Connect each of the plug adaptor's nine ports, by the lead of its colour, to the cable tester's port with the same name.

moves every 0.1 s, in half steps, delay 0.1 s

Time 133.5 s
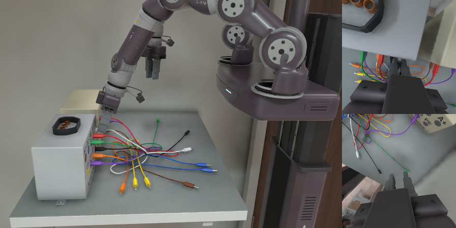C520 R483579559497600496422500562025e520462551 L446608486469595495489502599012e504499472

L470494495
L470494495501498508500
hold
hold
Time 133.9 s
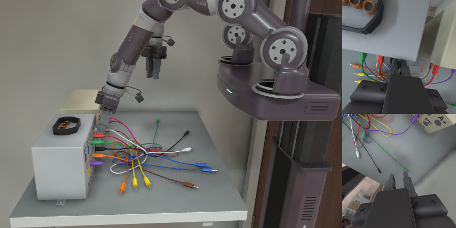C520 R484579560497600496422500562025e520462551 L446608486469595495490501599012e504499471

hold
L466494496501500508500
L462494497
L460494497
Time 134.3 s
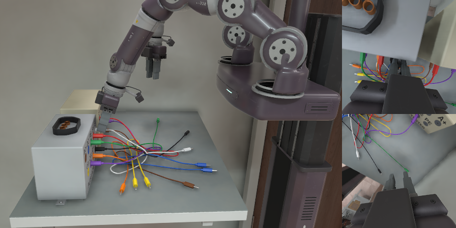C520 R484579560497600496422500562025e519462550 L446608486469595495490501599012e504499471

L460494497500500510500
hold
hold
R502502498 L480496499501500506500
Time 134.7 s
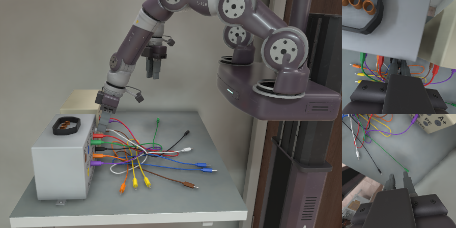C520 R484579560497600496422500562025e519463551 L446608486469595495490502599012e504499471

R514502498 L496500497500500502510
R534500502500502500500 L500500498500500500508
R558498504500508500500
R584498508500520500500
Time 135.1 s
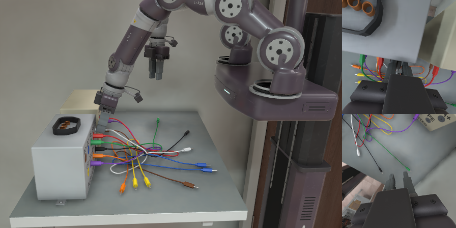C520 R490579560497600496423500564025e523460551 L445608485470595495490502599020e504499471

R602498509500530500500e552484505 L508492499
R608498511500540500500 L512484500
R602500511500544498500 L516478503
R584500508500540498500 L522466514
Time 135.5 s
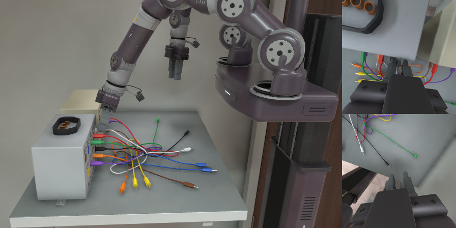C520 R512579563495600497443500582025e536457552 L447605486469595495490501599020e506496472

R566500507500534498500 L532458528500504500500
R550500505500526498500 L544452550500518498500
R536500500500516498500 L555452568501534496500
R521500497 L555458579501552494500
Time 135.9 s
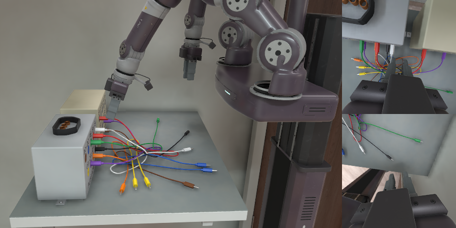C520 R522579564495600498460500592025e542456552 L454597494469595498499501600020e511490474

R509500497500502498500 L553468582501564494505
L547478579499570494500
L544482577499572494500
L542484572499572494500
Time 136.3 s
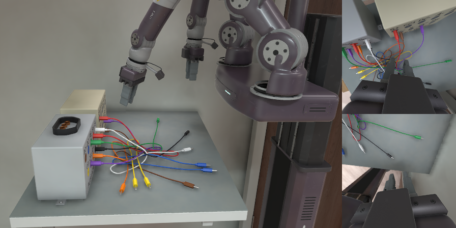C520 R523580564496600498461501592025e543456552 L465591514477597512550502587025e518483480

L541486568499570494500
L536490563497568493500
L533492556497564495500
L527494545499554496500
